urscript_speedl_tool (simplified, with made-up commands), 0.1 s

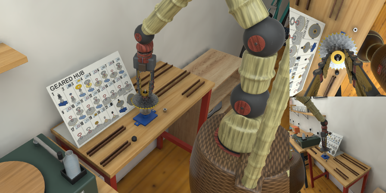R -3 746 1042, 1 100 0, 97 0 -26, 37. Base. Camera 919, 0 60 80, 100 1 0

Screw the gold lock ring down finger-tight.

speedl(in_tool([0.003, 0.001, -0.001, -0.01, -0.01, 1.96]), a=5)
rq_move(255)
set_base([0.000, 0.000, 0.00])
